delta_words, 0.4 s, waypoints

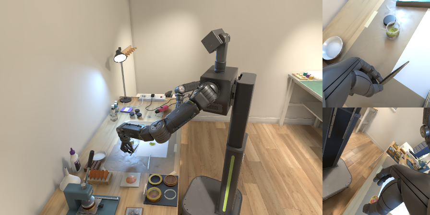R 139 796 1412, 0 100 0, -6 0 -100, 52, tips 13 7 105, 20 71 106, 5 71 105, -8 34 56, -18 33 50. L -216 871 1072, 54 83 -11, 73 -53 -43, 0, tips 12 -34 104, 20 -47 105, 5 -46 105, -8 -35 48, -18 -34 44. Base. Camera 1693, -1 46 89, 100 3 0

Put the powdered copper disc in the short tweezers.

R left 32 down 23 near 18 tipaway 0 open 1t500500500r500500500l499500500 L right 90 up 3 away 36 ccw 21 tipright 18 close 1t502488495i499507497m500505497r500500501l500500500
